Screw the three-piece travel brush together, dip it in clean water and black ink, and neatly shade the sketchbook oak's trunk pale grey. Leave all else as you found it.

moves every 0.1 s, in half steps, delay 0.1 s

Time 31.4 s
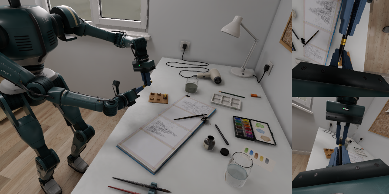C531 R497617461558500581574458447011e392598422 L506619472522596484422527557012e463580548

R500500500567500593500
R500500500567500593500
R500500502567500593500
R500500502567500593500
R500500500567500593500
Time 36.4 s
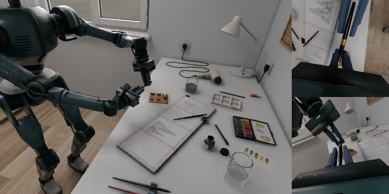C531 R497617462558500582581490442020e393597422 L506618472522596484422528556012e463580548

R500500500428500402500
R500502500430500402500
R500500500435500407500
R500498500458500440500
R500500500482500476500
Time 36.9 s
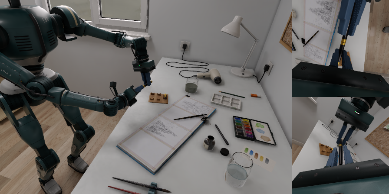C531 R497617461558500581540413472020e393598422 L506618472522596484422528556012e463580548

R500500500
hold
R500500500500500500481
hold
hold
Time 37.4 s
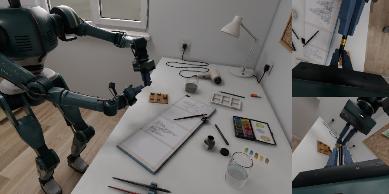C531 R497617461558501581538411474012e393598422 L506619472522596484422527557012e463580548

hold
R500500500505500507500
R500500500531500540500
R500500500557500576500
R500500500570500596500
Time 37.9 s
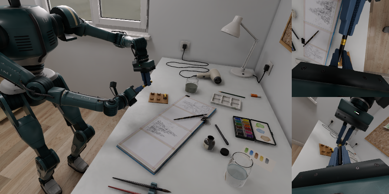C531 R497617461558500581560432457011e393597422 L506619472522596484422527557012e463580548

R500500500572500600500
R500500500572500600500
R500500500572500600500e499502504
R500500500572500600500
R500500502572500600500
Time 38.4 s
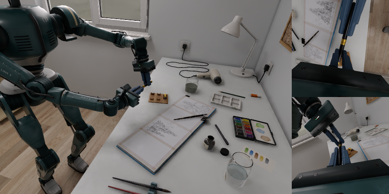C531 R497617461558500581576536446011e393598422 L506618472522596484422527557012e463580548

R500500502572500600500
R500500500572500600500
R500500500572500600500
R500500500572500600500
R500500500572500600500
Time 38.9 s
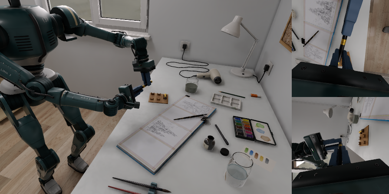C531 R497617461558500581507600495011e393597421 L506618472522596484422527557012e463580548

R500500502572500600500
R500500502572498600500
R498500500572498600500
R498500500572500600500
R498500500572500600500
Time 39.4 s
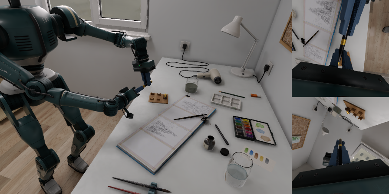C531 R497617461559500581431552550011e392598420 L505618472522596484422527557012e463580548

R500500502572498600500e503498504
R500500502572498600500
R500500502572500600500
R498498500572500600500
R498500500572498600500
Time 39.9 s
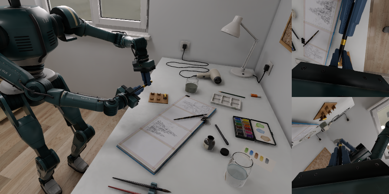C531 R497617462559501581432446550011e392598419 L506618472522596484422527557012e463580548

R500500500572498600500
R500500502572500600500
R500500502567500593500
R498500500544500560500
hold
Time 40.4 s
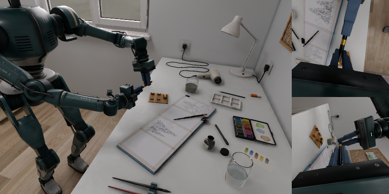C531 R497617462559501581498400502011e393597418 L506618472522596484422527557012e463580548

hold
hold
R500500502474498466510
R500500502449500431509
R500500500438500413500
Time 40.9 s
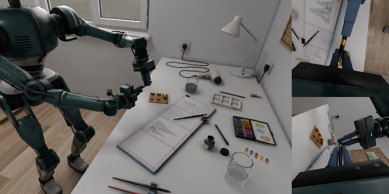C531 R497617462558501581476405518021e393597418 L506618472522596484422528556012e463580548

R500500498438500413500
R502498498438500413500
R500500500436500413500
R500500500436500413500
R500500500438500413500
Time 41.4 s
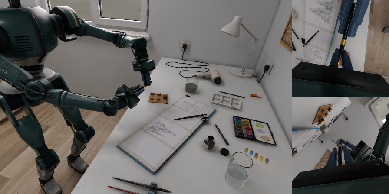C531 R497617462558501581422471556020e393598419 L506618472522596484422528556012e463580548

R500500500438500413500
R500500500436500413500
R500500500436500413500
R500500500441500418500e502500510
R500500500463500447500
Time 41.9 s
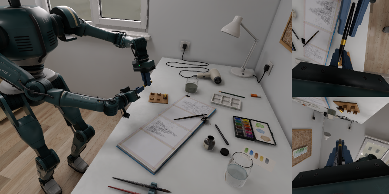C531 R497617462558501581436562545020e393598420 L506618472522596484422528556012e463580548

hold
R500502500497500496500
hold
hold
R500498500500500500481
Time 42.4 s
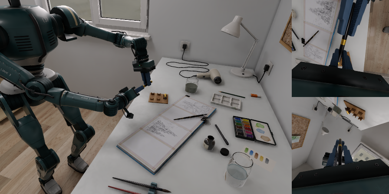C531 R497617462558500581442570541020e393597421 L506619472522596484422528556012e463580548

hold
hold
hold
R500502500505500507500
R500502500526500536500
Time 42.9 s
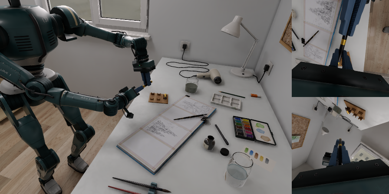C531 R497617462558500581441569542011e393597420 L506619472522596484422527556012e463580548

R500500500549500567500
R500500500560500584500
R500500500562500587500
R500500500562500587500
R500500500562500587500
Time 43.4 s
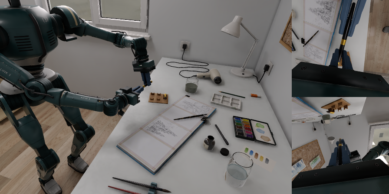C531 R497617462559500581419490558011e393597419 L506619472522596484422527557012e463580548

R500500502562498587500
R500502502564498587500
R498502502564500587500
R498500502562500587500
R498500500563498589500
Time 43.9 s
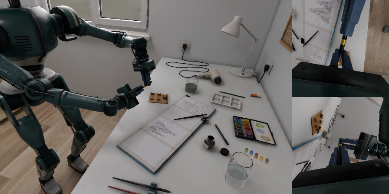C531 R497617462559500581462412528011e393597418 L505619472522596484422527557012e463580548

R500498500560498584500
R500500500539500553500
R500500500515502520500
hold
hold
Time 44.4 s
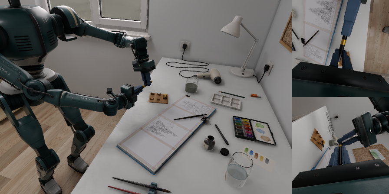C531 R497617462558501581499400501011e393597418 L506618472522596484422527557012e463580548

L500500500500500500513
hold
hold
hold
hold
L498494502
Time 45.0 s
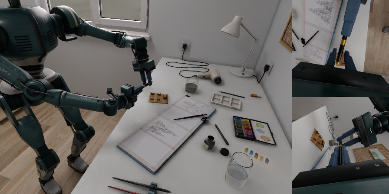C531 R497617462558501581500400501011e393597418 L506618472522596484422527557025e463580548

L496488503498498500500
L497478505496488501500
R500500500497500494500 L495472507496476503500
R497500496477500469500 L495470509493460505500
R495498493456500438500e494510503 L498472511487444508500
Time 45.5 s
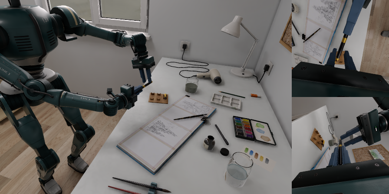C531 R497617462558501581491401507011e392597418 L505613473523596484413528542025e463578549

R494500491443500422500e492512501 L500478514485430508500
R495500493441500420500e492510499 L504486515483420509500
R494500491441500420500e491510495 L507492519481416509500
R492500489443500420500 L511496520481416509500
R493500491443500418500 L514500524481416509500
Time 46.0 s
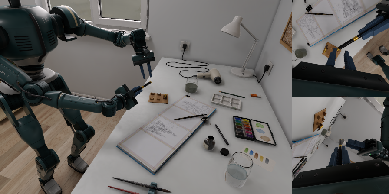C531 R495617459558501581432446550011e390600417 L506609478526596487406521472025e462580550

R494500491441500418500 L516504526479416507500
R494500491441500420500 L518508527479416507500
R494500491443500420500 L520512527479416507500
R494500491443500418500 L523516529479416505500
R494500491441500418500 L523520529479418505500
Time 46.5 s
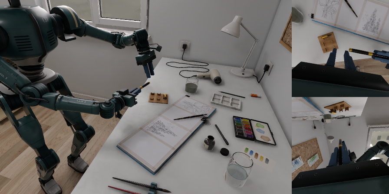C531 R494617457558500581423533555011e388602416 L511611485529595489452504412025e460583553

R493500491441500420500 L525522530477418506500e486524504
R493500491443500420500 L527524528477416506500
R493500491443500420500 L527528528476416504500
R494500491441500418500 L526530526476418504500
R494498491441500418500 L526534526474418504500
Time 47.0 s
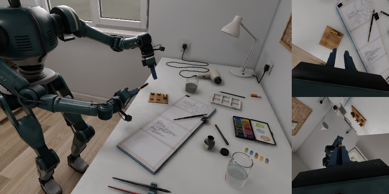C531 R492617454558501581473595518011e386604415 L518618492531595492525483405025e457589554

R494500491443500420500 L528536524474418504500
R493500491443500420500 L528538522474416502500
R493500493441500418500e493510505 L527540520474418502500
R493500493441500418500 L527544518476422502500
R495500493443500420500 L527548516478428501500
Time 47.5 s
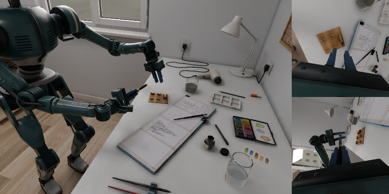C531 R490617452558501581544584468011e384606415 L525629498534594494582467453025e453596551

R494500491443500420500 L524548512482440501500
R493500491441500418500 L519542507486456500500
R493500491441500418500 L515530504490474500500
R494500491443500420500 L511520502496486499500
R494500491443500420500 L504510501
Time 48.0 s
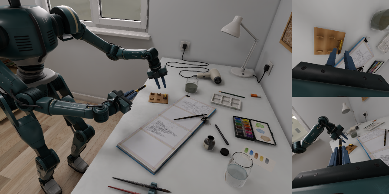C531 R489617450558500581581510442011e383607414 L530638500536593496593464488025e451600547

R493500491441500420500
R493500491441500418500
R493500491441498418500e497504505
R494500491441498420500
R495498493446500426500
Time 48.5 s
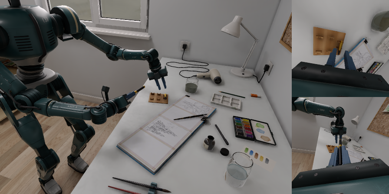C531 R487617448558501581557428460011e381609414 L530639500536593496593464489025e451600547

R497500494466500451500
R498500498487500480500
hold
hold
L504510499
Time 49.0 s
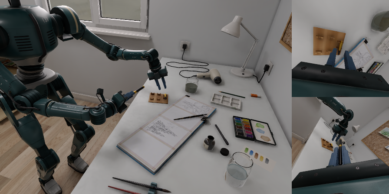C531 R486617447558500581539412473011e381609414 L530639500536593496593464488025e451600547

L510524498
L516542498
L520550497
L518550497
L516540498e507496491
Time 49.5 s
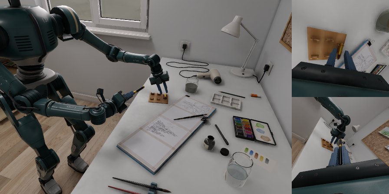C531 R486617447558501581539412473011e381609414 L534649500536593496593464489025e452602543

L512526498
L506514501498500500500
L502506500
hold
hold
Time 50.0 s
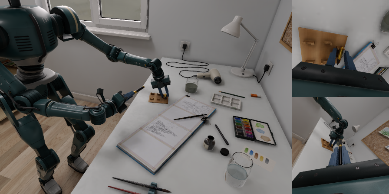C531 R486617447558500581539412473011e381609414 L535653499535593495593464489025e453601542

hold
L500500500500500500475
hold
hold
hold
hold
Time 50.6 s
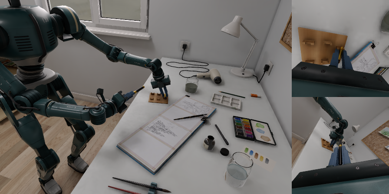C531 R486617447558500581539412473011e381609414 L535653499535593495593464489011e453601542

hold
L500496500
L500488500
L500476500504508499500
L500466500506518499500
L498456498512534500500
L495450497518552499500
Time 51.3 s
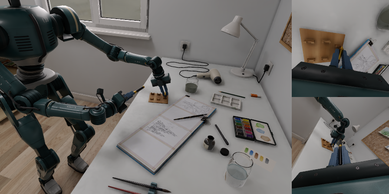C531 R486617447558500581539412473011e381609414 L535647499535593495591464479011e454598544

L491448495522568499500
L491450493524578498500
L489454492526582498500
L486458488528584498500
L482462487526586498500
